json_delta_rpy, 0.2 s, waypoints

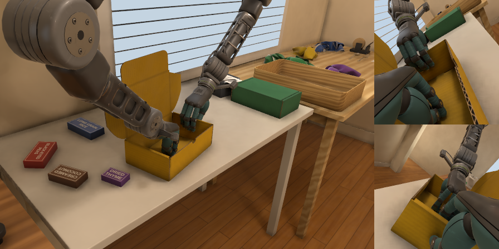R 111 -61 785, -3 27 -96, -14 95 27, 8, tips 16 43 120, 21 65 125, 4 66 125, -12 67 121. L 91 77 756, 5 -18 -98, -31 93 -19, 0, tips 12 -49 120, 22 -46 124, 2 -51 125, -13 -51 122. Base. Camera -450 680 1271, 56 -69 -46, -77 -64 4

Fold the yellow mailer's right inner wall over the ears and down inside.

{"right": {"position": {"x": 0.1, "y": 2.6, "z": 0.9}, "rotation": {"roll": -6.3, "pitch": -1.1, "yaw": -0.4}, "grip": 0.00, "thumb": {"thumb_x": 3.0, "thumb_y": 24.8, "thumb_z": -12.9}, "index": {"index_x": -1.0, "index_y": -21.9, "index_z": -7.9}, "middle": {"middle_x": 0.0, "middle_y": -10.9, "middle_z": -3.9}, "ring": {"ring_x": 0.2, "ring_y": -3.6, "ring_z": -1.1}}, "left": {"position": {"x": 0.0, "y": 2.0, "z": -3.6}, "rotation": {"roll": 0.4, "pitch": 0.2, "yaw": 0.0}, "thumb": {"thumb_x": 0.8, "thumb_y": 5.8, "thumb_z": 1.5}, "index": {"index_x": 0.6, "index_y": -3.3, "index_z": 1.6}, "middle": {"middle_x": 1.2, "middle_y": 1.6, "middle_z": 0.4}}, "base": {"forward": -0.1, "left": 0.0, "turn_left": 0.0}}
